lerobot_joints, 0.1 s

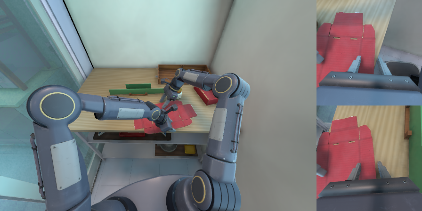R joints 16 50 17 67 -1 70 -92, 577 -173 18, -8 53 -85, 100 1 -8, 50. L joints -25 49 21 101 -25 23 -32, 396 -180 18, 8 -53 -84, -100 -2 -9, 50. Torso joints 396. Base. Camera 50 -19 608, 65 -15 -74, -23 -97 0
{"right_j1.pos": 15.7, "right_j2.pos": 49.7, "right_j3.pos": 17.0, "right_j4.pos": 66.9, "right_j5.pos": -1.4, "right_j6.pos": 69.9, "right_j7.pos": -91.9, "right_grip.pos": 45, "left_j1.pos": -24.7, "left_j2.pos": 49.0, "left_j3.pos": 21.3, "left_j4.pos": 100.8, "left_j5.pos": -24.6, "left_j6.pos": 22.5, "left_j7.pos": -32.0, "left_grip.pos": 45, "t1.pos": 395.5, "forward.pos": 0.0, "left.pos": 0.0, "turn_left.pos": 0.0}

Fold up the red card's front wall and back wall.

{"right_j1.pos": 16.0, "right_j2.pos": 49.1, "right_j3.pos": 17.0, "right_j4.pos": 68.4, "right_j5.pos": -1.4, "right_j6.pos": 69.1, "right_j7.pos": -92.0, "right_grip.pos": 45, "left_j1.pos": -24.2, "left_j2.pos": 49.5, "left_j3.pos": 21.5, "left_j4.pos": 100.1, "left_j5.pos": -24.6, "left_j6.pos": 22.9, "left_j7.pos": -32.6, "left_grip.pos": 45, "t1.pos": 395.5, "forward.pos": -0.1, "left.pos": 0.0, "turn_left.pos": 0.0}
